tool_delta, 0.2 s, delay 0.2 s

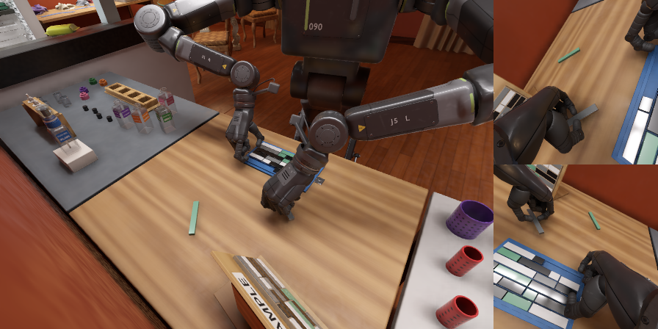R -8 467 560, 32 95 -1, -60 20 -77, 28, tips 16 17 108, 16 78 108, 7 43 74, -10 40 66, -22 39 59. L 60 476 367, 13 99 4, 94 -13 32, 2, tips 18 -33 107, 18 -58 108, 6 -44 65, -9 -41 58, -22 -41 52. Base. Camera 490, -4 67 74, 100 6 0

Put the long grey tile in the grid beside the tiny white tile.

R434513450496482469503t500498500i499502500m500500500r500500500l500500500 L575505481497505469498t500496498i501504499m500499499r499498499l500501501 B500500500
